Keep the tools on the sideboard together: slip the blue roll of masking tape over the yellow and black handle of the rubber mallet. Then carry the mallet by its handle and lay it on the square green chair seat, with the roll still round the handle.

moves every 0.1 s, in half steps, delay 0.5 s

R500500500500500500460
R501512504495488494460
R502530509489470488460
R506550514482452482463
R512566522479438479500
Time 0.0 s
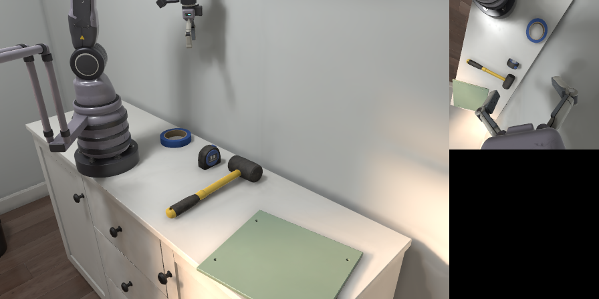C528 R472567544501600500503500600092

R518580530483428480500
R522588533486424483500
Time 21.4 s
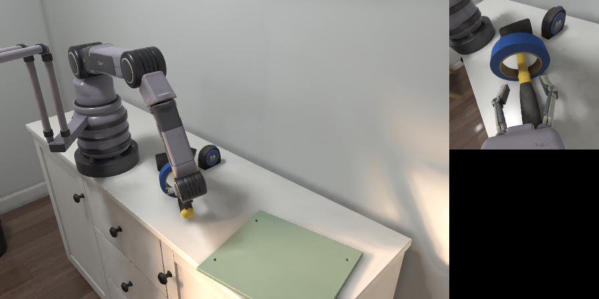C528 R466648471479557579597500525059

R500500500500500500460
R500500500500500500460
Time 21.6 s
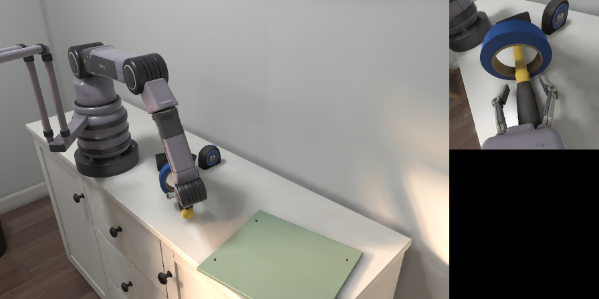C528 R466652472479557579597500526059

R500500500500500500460
R500500500500500500460
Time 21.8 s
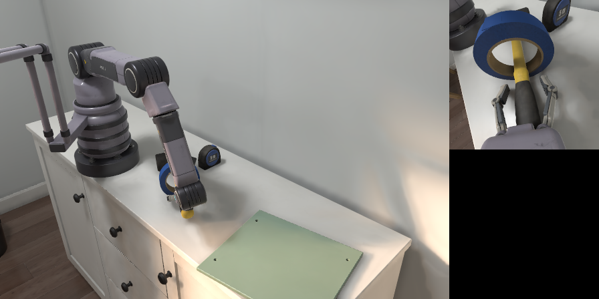C528 R465654473479557579597500526059

R500500500500500500460
R500500500500500500461
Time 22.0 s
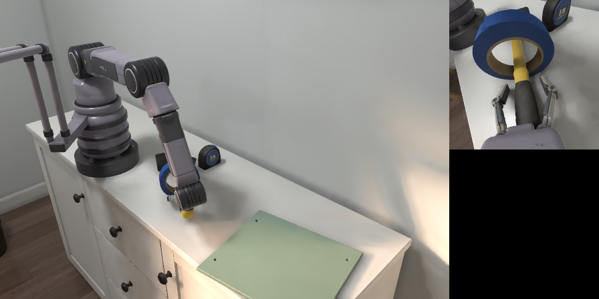C528 R465654473479557579597500526059

hold
hold
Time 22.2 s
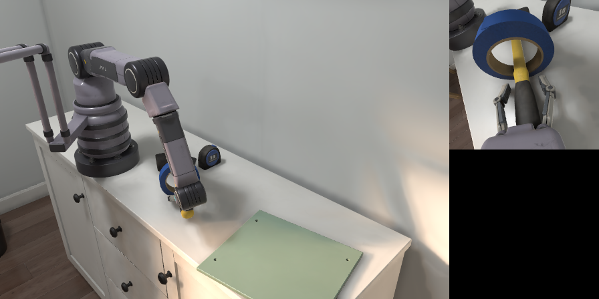C528 R465654473479557579597500526051

hold
hold
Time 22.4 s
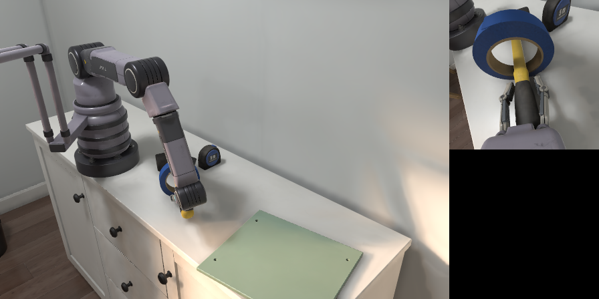C528 R465654473479557579597500526034

R501482498502500501500
R501464498506500502500
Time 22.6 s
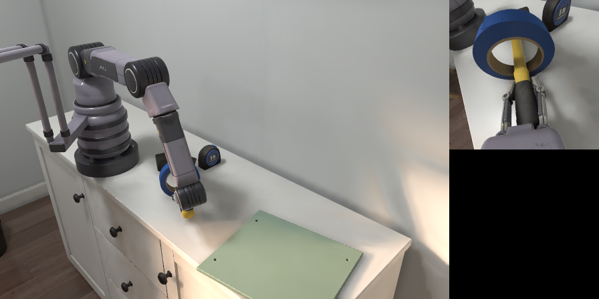C528 R465654473479558579597500525029

R501450498
R500440500510500503500
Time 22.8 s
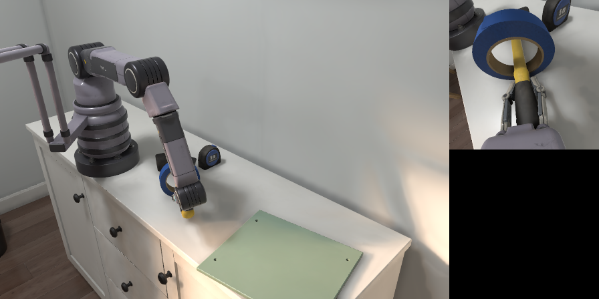C528 R465654473479558579597500526028

R505430491
R512428479
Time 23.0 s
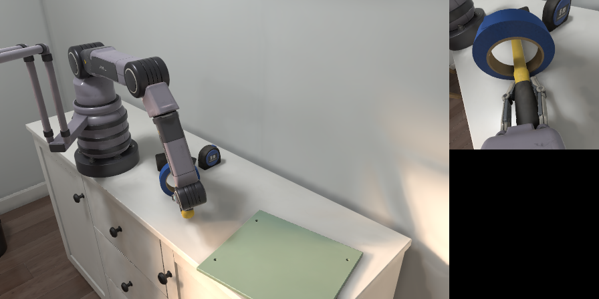C528 R465653473479557579597500526028

R525440455506504502500
R537460438506508502500
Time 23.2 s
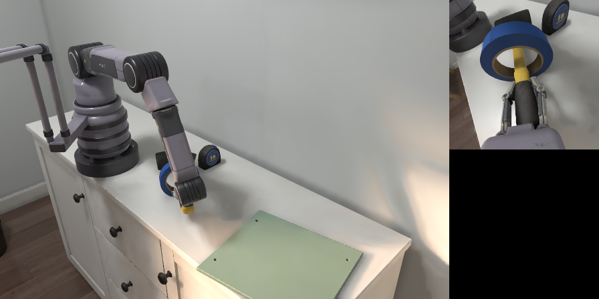C528 R465649472479558579597500526028

R539476436504518499500
R534488447504528499500
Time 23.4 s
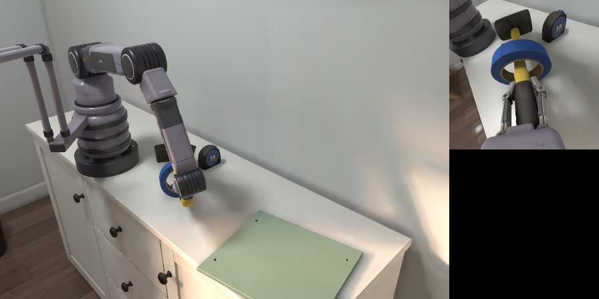C528 R466641472479556580597500525028

R528492454504534501500
R527494458504534501500
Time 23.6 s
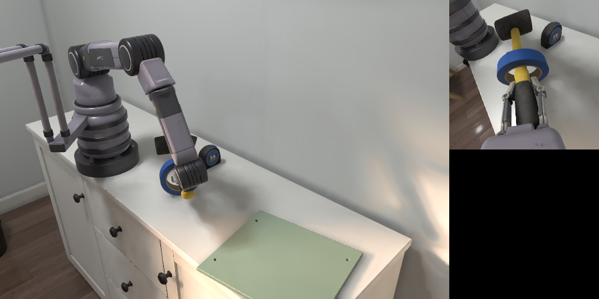C528 R467635469479556580597500525028

R526496462504534499500
R523498463504534499500
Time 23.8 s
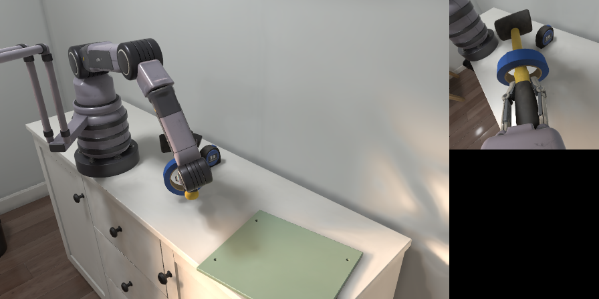C528 R473632460484555582598500519028

R523496465504532499500
R523496463504532499500
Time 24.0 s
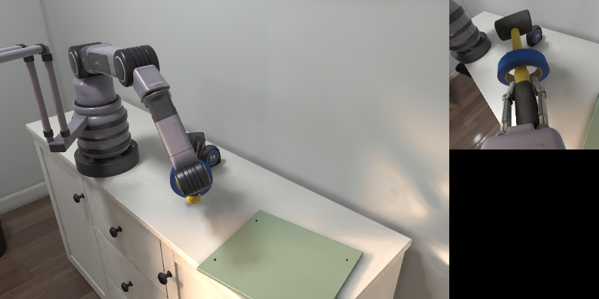C528 R476631455495555583600500506028

R521498464504534499500
R520498466504534499500
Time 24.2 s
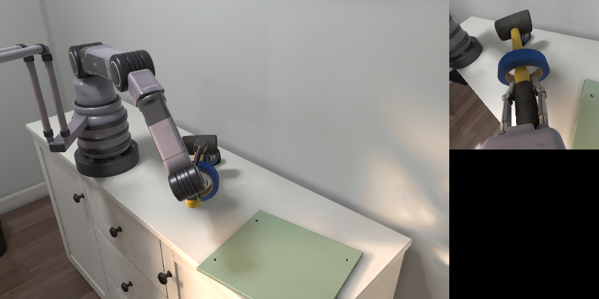C528 R478631452503556583600500496028

R520496466505532497500
R520496468505532497500
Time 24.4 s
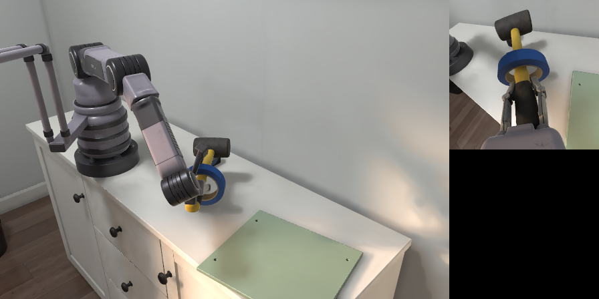C528 R481630447516556582598500481028

R519498470505532497500
R519498470505532497500
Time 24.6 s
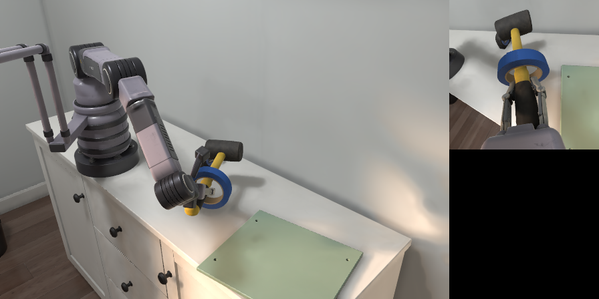C528 R483631444524556580596500471028

R517498470505532497500
R517498470503532497500
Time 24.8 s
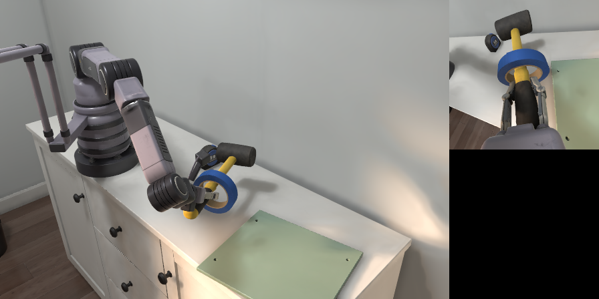C528 R485630440534556576591500459028

R519498470503532497500
R519498470503534497500
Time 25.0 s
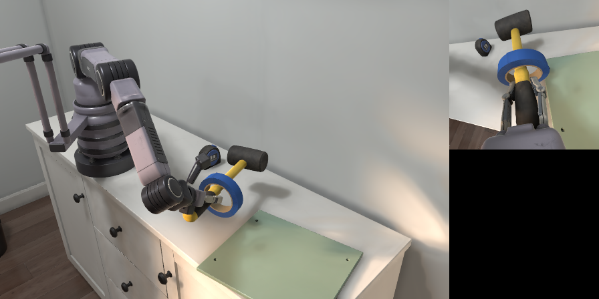C528 R487630437543556571585500448028

R517496470504532495500
R515498469504532495500
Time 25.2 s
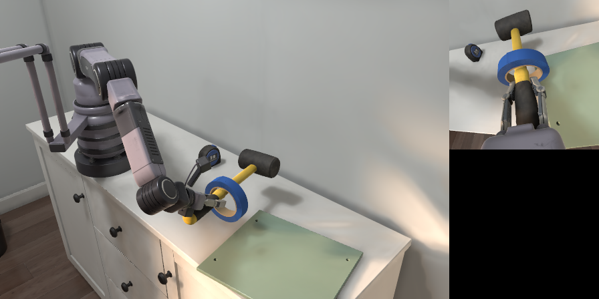C528 R490631433554556563576500435028

R517500472503532497500
R517498472501532496500
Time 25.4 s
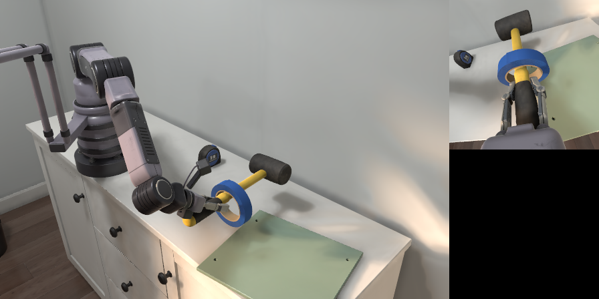C528 R491631430559556558570500428028

R517498472502532494500
R517498470502532494500
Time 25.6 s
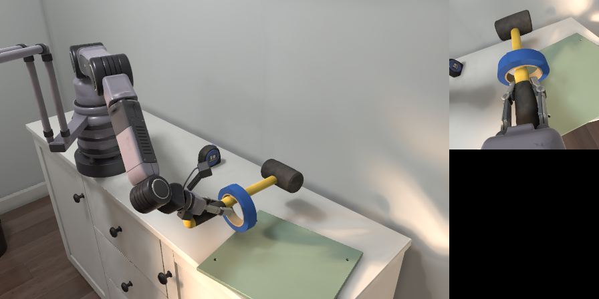C528 R494631426568556547557500418028

R517500472501530496500
R517498472501528496500
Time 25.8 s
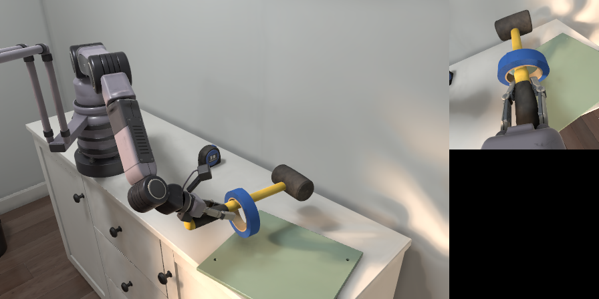C528 R495631423573556539546500411028

R514498475502526494500
R512498479502522494500
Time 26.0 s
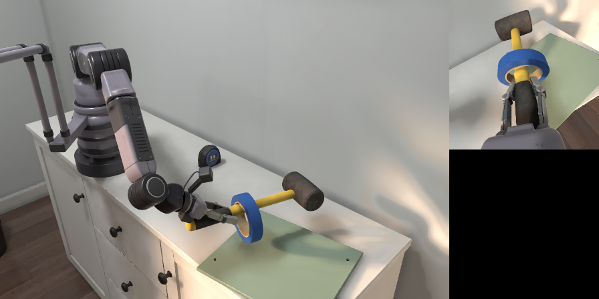C528 R497631420578556529535500406028

R511500482502518494500
R508498486500512494500
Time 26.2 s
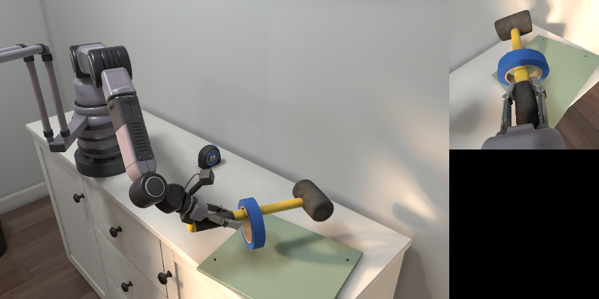C528 R499631417580556519523500403028

R502498492500506494500
hold
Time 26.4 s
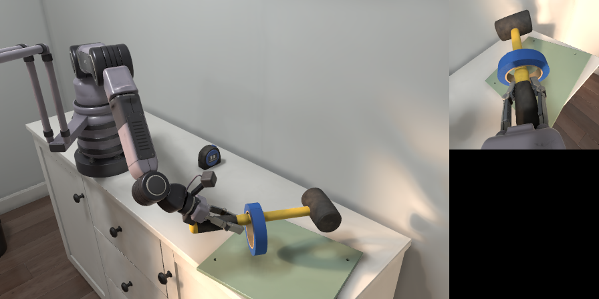C528 R500632415582556513515500401028

hold
R501496498500500492500
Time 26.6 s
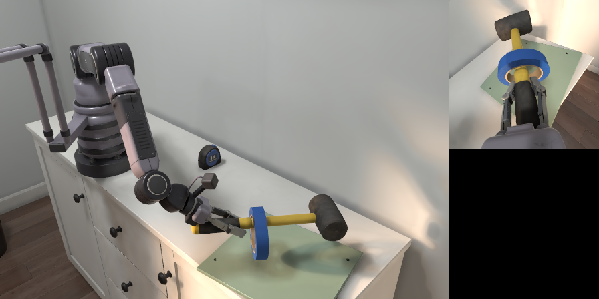C528 R502632412583556505506500400028

hold
hold
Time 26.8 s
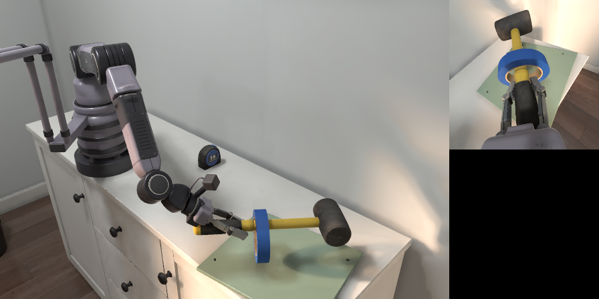C528 R502632411583556503503500400028

R500500500
R500512500
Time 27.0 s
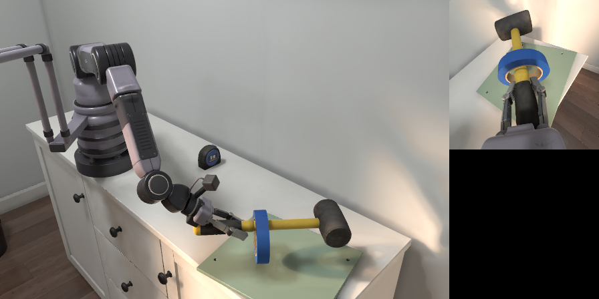C528 R502632411583556502503500400028

R500528500500498494500
R500540500
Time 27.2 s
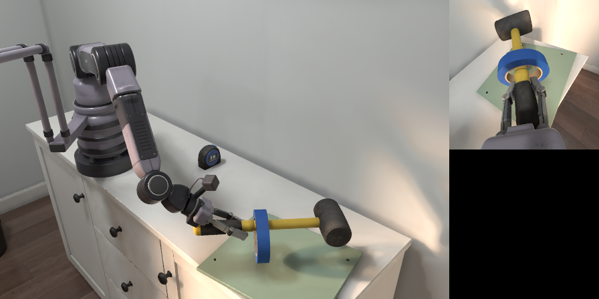C528 R502632411584555502503500400028

R500546500
R500544500501500496500
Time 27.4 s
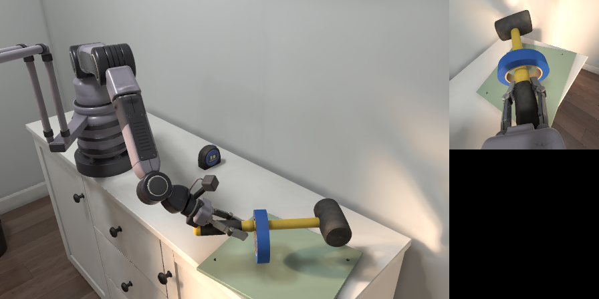C528 R502632411584555502503500400028

R500542500
R500536500
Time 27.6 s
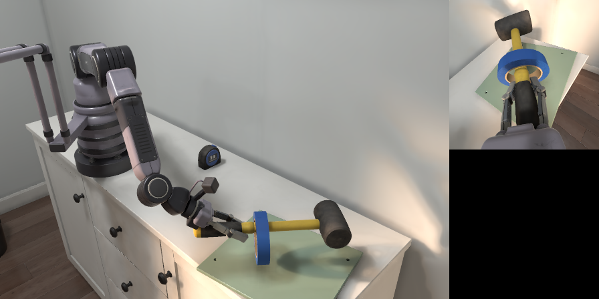C528 R502634411584555502503500400028

R499532502
R500522500
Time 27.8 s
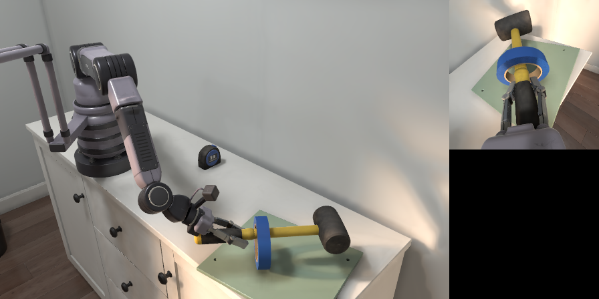C528 R502639411584554503504500400028

R500518500500500500532
R501510498
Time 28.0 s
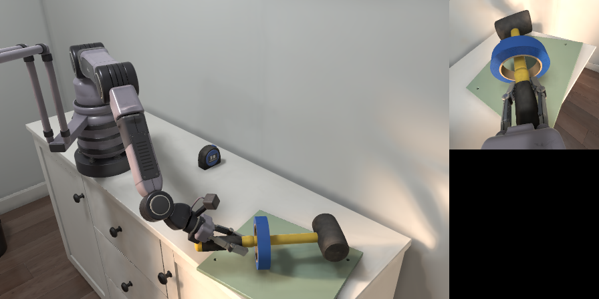C528 R503644411584555503504500400028

hold
hold
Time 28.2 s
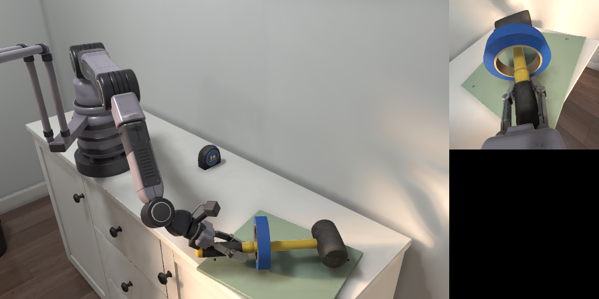C528 R503648411584555503504500400028

hold
hold
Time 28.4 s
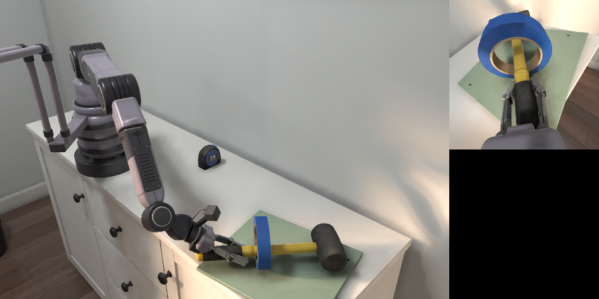C528 R503650411583555503504500400028

hold
hold
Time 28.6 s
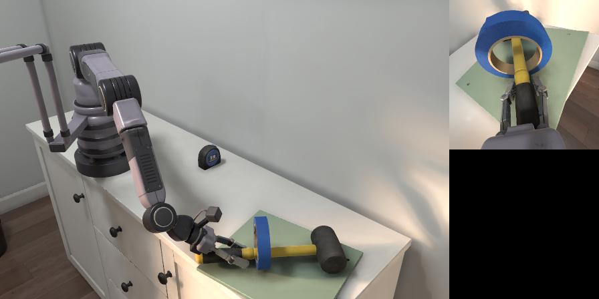C528 R503651411583556503504500400037

hold
hold
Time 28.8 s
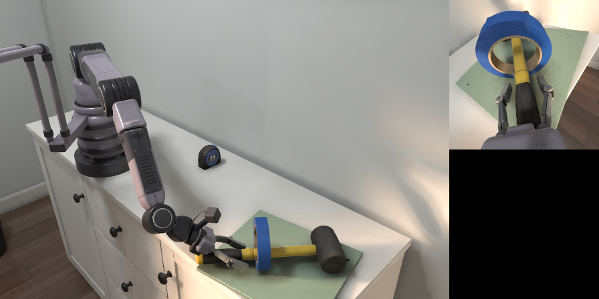C528 R503651411584555503504500400057

R490468499499500502500
R480436498499500504530
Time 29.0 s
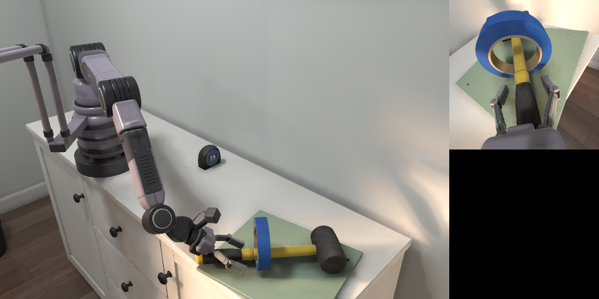C528 R503651411584555503504500400062

R471410498499500512500
R467404499500498523500
R461398497498498527500
R459398497498500527500
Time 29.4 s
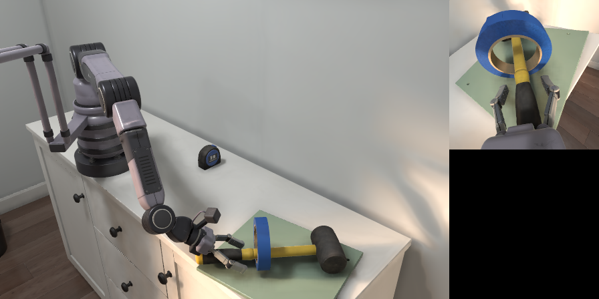C528 R502651411584555503504500400062

R463412500500500521500
R470428497500500515500
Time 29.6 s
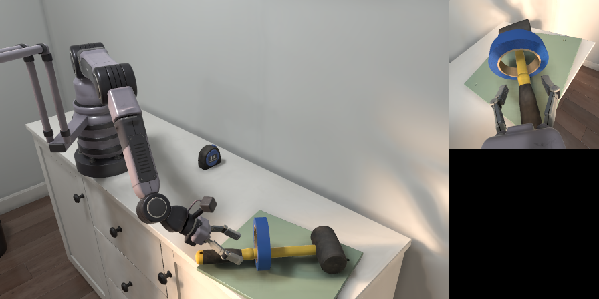C528 R500642411582557503504500400065

R482458499
R496486501501500502500
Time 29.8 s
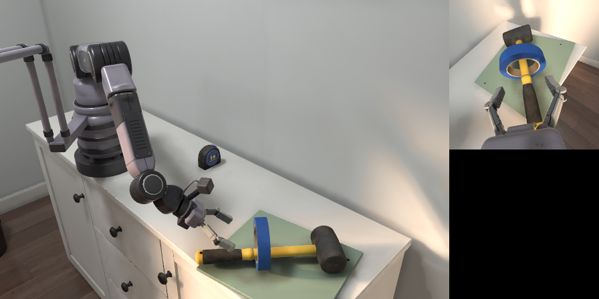C528 R496631411577564503504500400079

hold
hold
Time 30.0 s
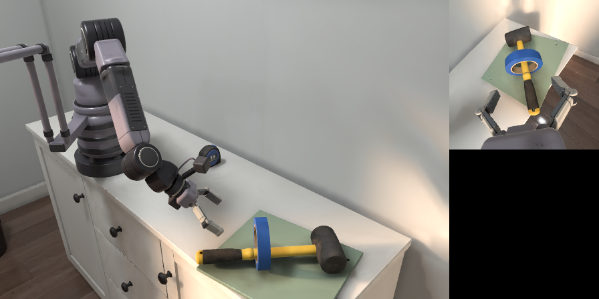C528 R492621411571570502504499400092

hold
hold
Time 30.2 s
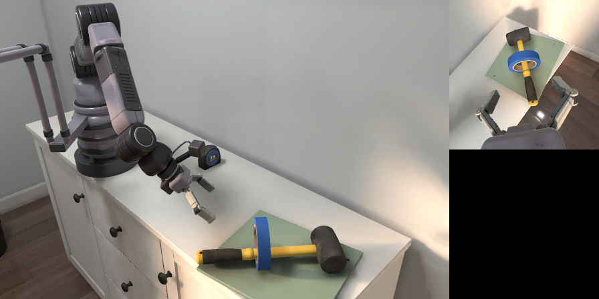C528 R489614410568573502504500400092

hold
hold
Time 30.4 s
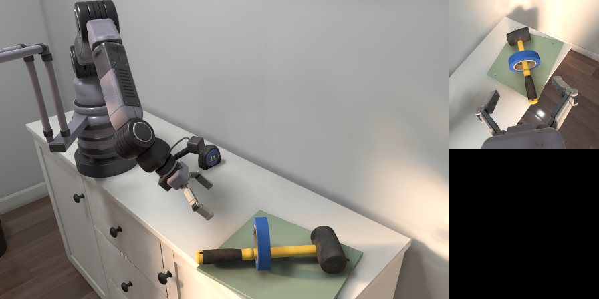C528 R488614411568574503504500400092

hold
hold
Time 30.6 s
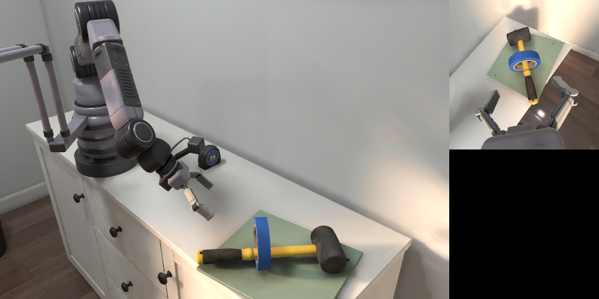C528 R489614411568574503504500400092

hold
hold
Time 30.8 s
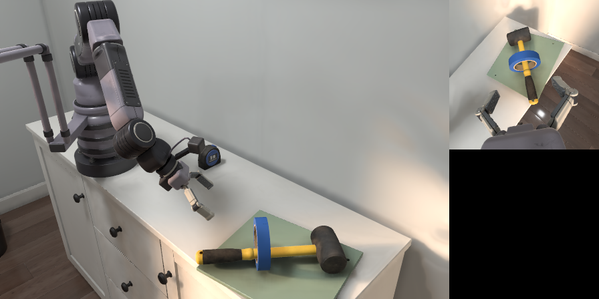C528 R489614411568574503504500400092

hold
hold
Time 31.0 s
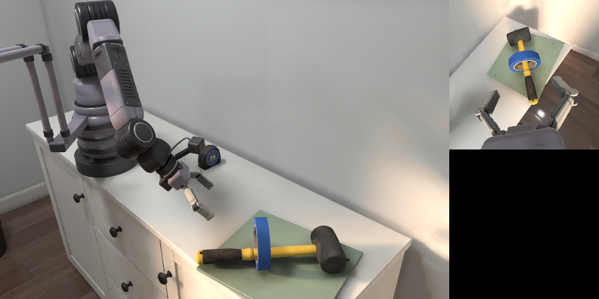C528 R489614411568574503504500400092

hold
hold
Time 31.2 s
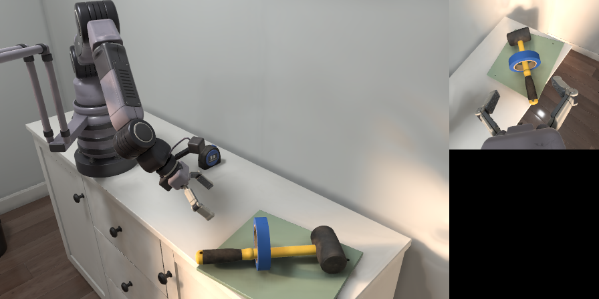C528 R489614411568574503504500400092

done
